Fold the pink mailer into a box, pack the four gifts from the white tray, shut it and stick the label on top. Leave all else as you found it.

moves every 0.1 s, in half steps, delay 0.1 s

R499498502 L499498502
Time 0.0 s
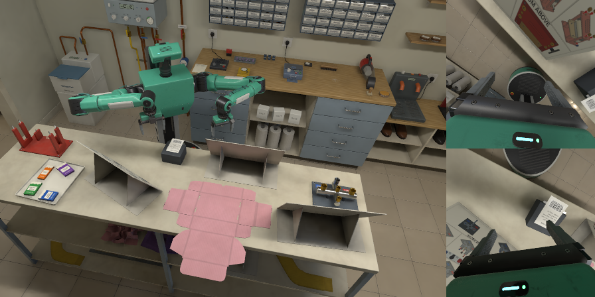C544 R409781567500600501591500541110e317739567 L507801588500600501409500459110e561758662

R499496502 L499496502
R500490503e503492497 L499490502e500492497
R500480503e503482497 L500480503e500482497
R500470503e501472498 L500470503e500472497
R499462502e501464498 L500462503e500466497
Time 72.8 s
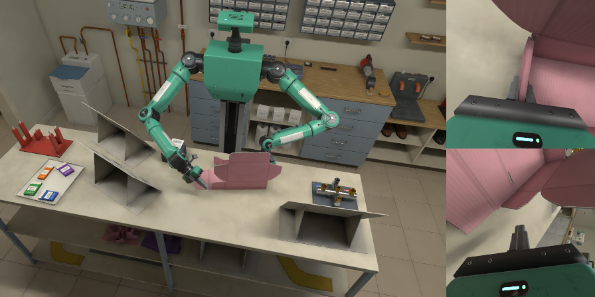C544 R491814493571563470564424492000e401772588 L568828523502591458400500495009e654757573

R545550510476492509500
R552556519492498503500
R532536539
R508512560
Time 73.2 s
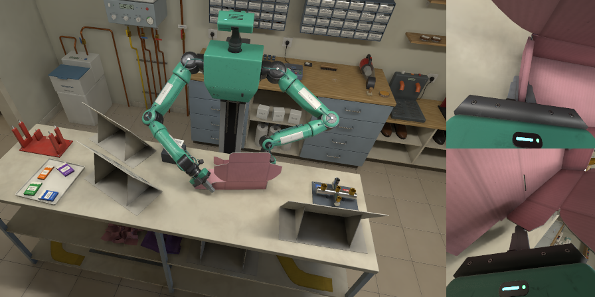C544 R499824496570562465567426503000e405777589 L568828523502591458400500495009e654757573

R500498567500500503500
R511498563501500508500
R531498556501500517500
R547500549500500524500
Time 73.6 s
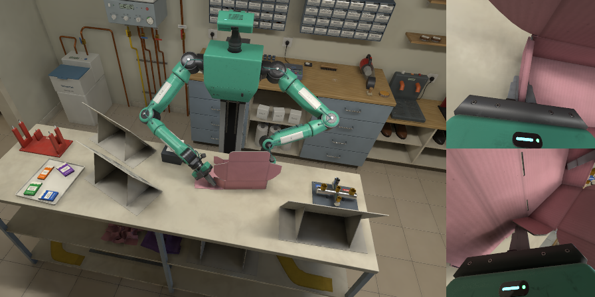C544 R502825511566567465572431503000e399777595 L568828523502591458400500496009e654757573

R562498533496502531500
R568498514494504534500
R565498496488508532500
R555496482483508528500
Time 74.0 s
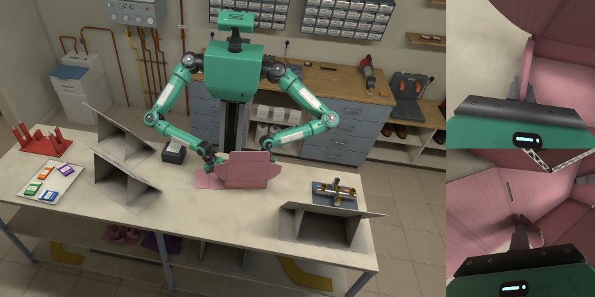C544 R513825515550577461585447504000e406779590 L569828523502591458400500496009e654757573

R543496472487506521500
R534496464491506513500
R522498469
R507498482
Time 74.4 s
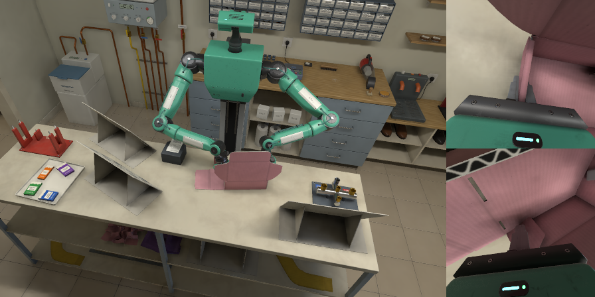C544 R523824509537579452591459504000e420781582 L569828522502591458400500495009e654757573

R484488500
R467478514
R455468530502498501500
R453464539505498504500
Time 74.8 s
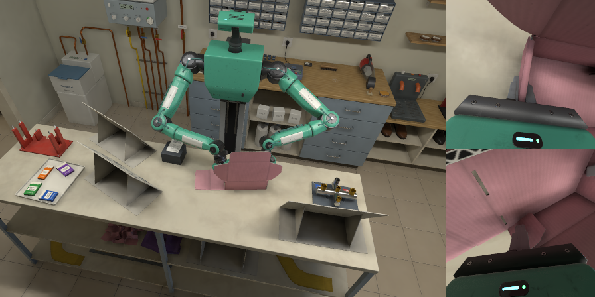C544 R519822509537580452591460504000e418779582 L569828522502591458400500495009e654757573

R469474526
hold
R500498503
hold
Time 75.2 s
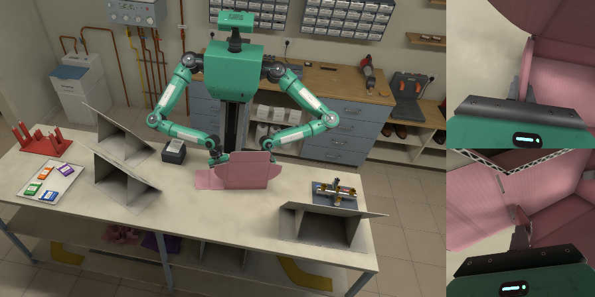C544 R514817514536581454592461504000e411776583 L569828523502591458400500495009e654757573

hold
R491488519512498511500
R483478538524496518500
R483470546528494522500
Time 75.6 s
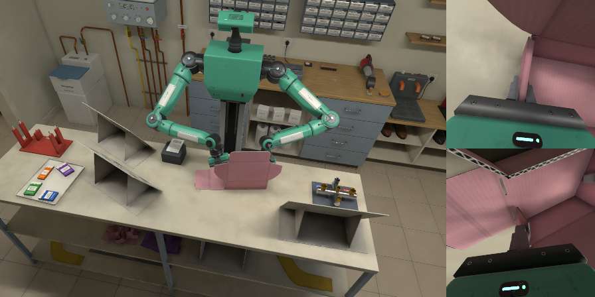C544 R512816516532585459594466503000e412775582 L569828523502591458400500495009e654757573

R486472549528494522500
R486470549527494524500
R485470551527494524500
R485470551530494523500
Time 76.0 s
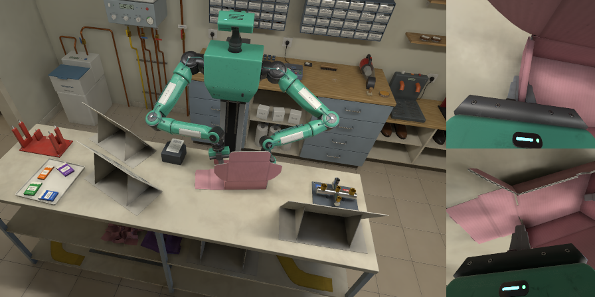C544 R509810526518596477598482502000e413768575 L569828523502591458400500495009e654757573

R486470552528494522500
R488474559525494520500
R492482573521496516500e512498492
R502494592512498511500e501498498
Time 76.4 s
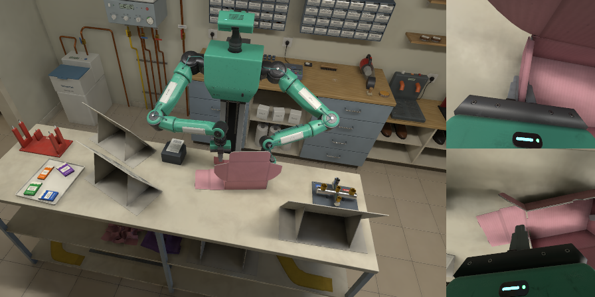C544 R506804540502600498600498504000e417763570 L569828523502591458400500495009e654757573

R510512601e493496502
R508548579
R505580546
R501588517
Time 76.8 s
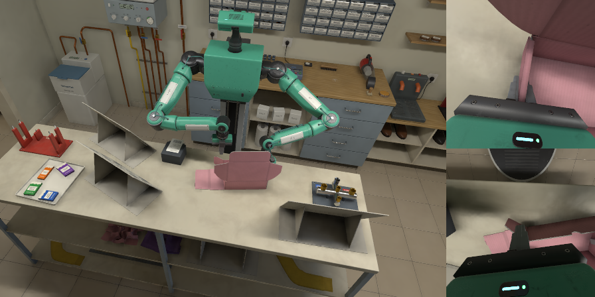C544 R507811555500600499600500504000e416763571 L569828523502591458400500495009e654757573

R494576498
R471546475
R447514454500500497500
R448498441501500487500
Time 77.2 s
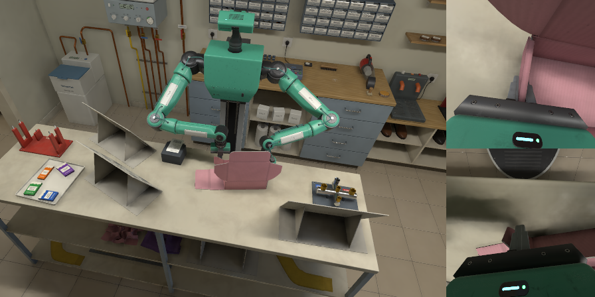C544 R502825551500600500600500504000e412767576 L569828523502591458400500495009e654757573

R465498437500500476500
R487500436502498462500
R506500439501498450500
R529500443501500445500e487532536
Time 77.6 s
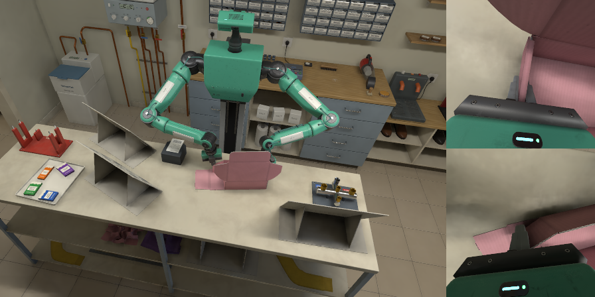C544 R498824538522598502598478505000e405766580 L569828523502591458400500495009e654757573

R548500451499502446500
R562500469498502456500
R566498488499500470500
R564498508499500486500
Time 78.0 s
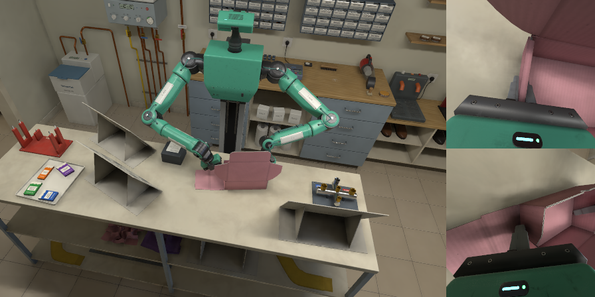C544 R511825530555583503583445504000e407774585 L569828523502591458400500495009e654757573

R558498522
R548498536498500499500
R534500543
R518500534
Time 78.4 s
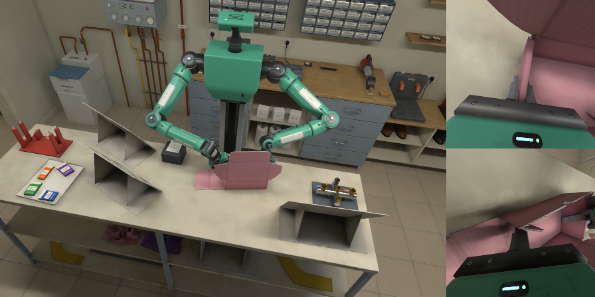C544 R521824536557582502582443504000e410777585 L569828522502591458400500495009e654757573

R501496520
R470476498
R439458479
R421454468
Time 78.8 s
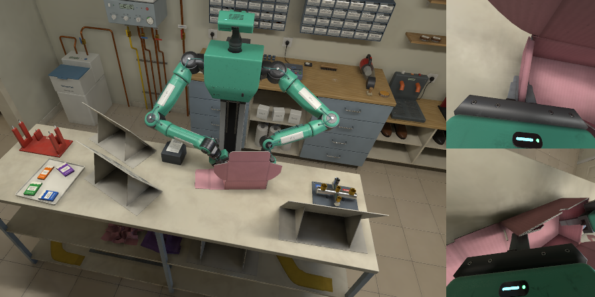C544 R516820536557582502582443504000e406775586 L569828523502591458400500496009e654756573

R417462470500500503500
R413466469500500506500
R413470472502500507500
R412472471500500506500
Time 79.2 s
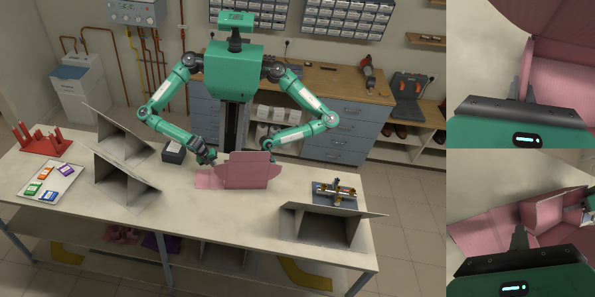C544 R500813530555584502583445504000e398769588 L569828523502591458400500496009e654756573

R412474471499500507500
R412474471499500507500
R419474474500500506500
R449484485
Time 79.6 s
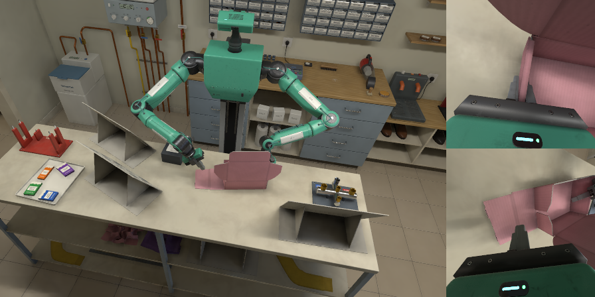C544 R479807522551586502586449504000e389760591 L569828523502591458400500496009e654756573

R483494495
hold
hold
hold
